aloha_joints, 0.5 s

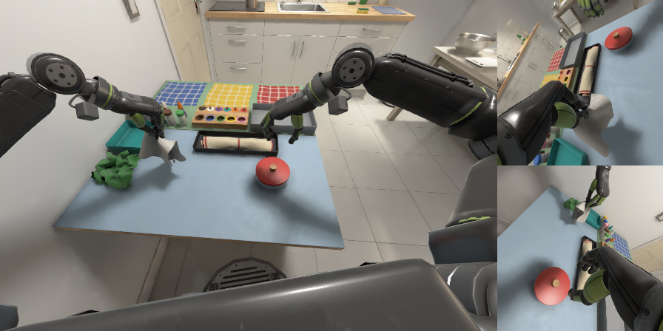R joints 95 58 -82 113 104 -64 -11, 433 -150 189, -1 0 -100, 41 91 0, 48, tips 15 15 125, 21 78 125, 4 79 125, -12 78 122, -28 81 109. L joints 82 54 -67 97 97 -72 -23, 511 207 179, 5 5 -100, -45 89 2, 0, tips 19 -41 125, 22 -54 127, 3 -46 125, -12 -47 122, -28 -49 110. Torso joints 336. Base. Camera 96 -10 517, 60 -9 -79, -14 -99 0
[1.429, 0.945, -1.165, 1.685, 1.694, -1.262, -0.409, 0.00, 0.019, -0.041, 0.125, 0.022, -0.054, 0.127, 0.003, -0.046, 0.125, -0.012, -0.047, 0.122, -0.028, -0.049, 0.110, 1.650, 1.011, -1.426, 1.968, 1.814, -1.118, -0.193, 0.50, 0.015, 0.015, 0.125, 0.021, 0.078, 0.125, 0.004, 0.079, 0.125, -0.012, 0.078, 0.122, -0.028, 0.081, 0.109, 0.336, 0.000, 0.000, 0.000]

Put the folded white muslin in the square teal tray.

[1.419, 1.067, -1.161, 1.744, 1.564, -1.211, -0.194, 0.00, 0.021, -0.079, 0.103, 0.018, -0.027, 0.114, 0.006, -0.036, 0.119, -0.012, -0.048, 0.122, -0.028, -0.049, 0.110, 1.650, 1.011, -1.426, 1.968, 1.814, -1.118, -0.193, 0.51, 0.015, 0.015, 0.125, 0.021, 0.078, 0.125, 0.004, 0.079, 0.125, -0.012, 0.079, 0.122, -0.028, 0.081, 0.109, 0.336, 0.000, 0.000, 0.000]
